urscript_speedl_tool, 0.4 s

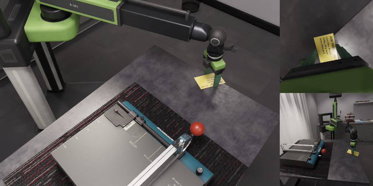R 330 895 820, 12 99 4, 31 0 -95, 76. Camera 909, -1 77 63, 100 1 0

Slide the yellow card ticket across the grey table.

speedl(in_tool([-0.001, -0.009, 0.000, 0.08, 0.01, -0.71]), a=5)
rq_move(79)
